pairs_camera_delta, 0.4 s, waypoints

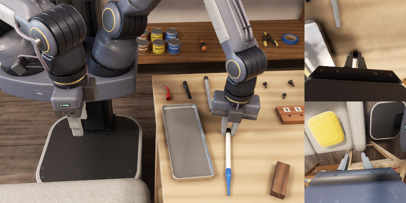R -155 44 657, -1 72 69, 0 -69 72, 38. L 208 78 838, -1 72 69, 98 12 -12, 14. Camera 647, 1 -72 -69

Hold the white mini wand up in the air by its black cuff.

R: position x=+3 y=+2 z=+1 rotation rx=+0.1 ry=-1.9 rz=-2.4 | L: position x=-1 y=-8 z=-9 rotation rx=-0.1 ry=+0.1 rz=-0.1 grip=-14
